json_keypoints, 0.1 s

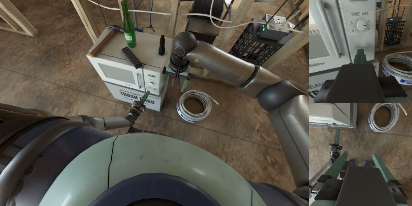R 410 25 603, 0 0 -100, 0 -100 0, 80. L 462 178 377, 98 -18 -5, -18 -98 -1, 0. Camera 98 18 1077, 40 12 -91, 30 -95 0
{"right": {"points": [410.2, 24.6, 722.8, 410.2, 74.6, 602.8, 410.1, -25.4, 602.8]}, "left": {"points": [344.0, 199.9, 383.8, 459.9, 168.1, 377.4, 463.6, 187.7, 377.5]}}

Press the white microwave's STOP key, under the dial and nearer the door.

{"right": {"points": [410.1, 24.6, 723.0, 410.2, 74.6, 603.0, 410.1, -25.4, 603.0]}, "left": {"points": [348.0, 197.0, 384.8, 464.5, 167.0, 378.4, 467.9, 187.0, 378.5]}}
